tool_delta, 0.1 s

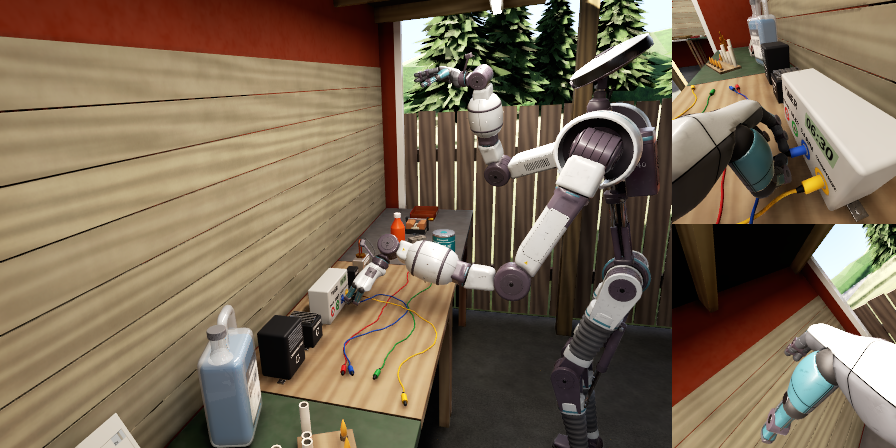R 371 -15 2067, -98 20 3, -2 -25 97, 119, tips 21 -14 152, 30 130 154, 6 130 155. L 9 764 1543, -42 89 16, 36 0 93, 0, tips 23 -46 133, 32 -67 135, 9 -55 81. Base. Camera 1599, -2 28 96, 100 7 0

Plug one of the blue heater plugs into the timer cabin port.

R497502506500500500500t500500500m500500500 L514503506499500501501t503485492i498513493m500500500
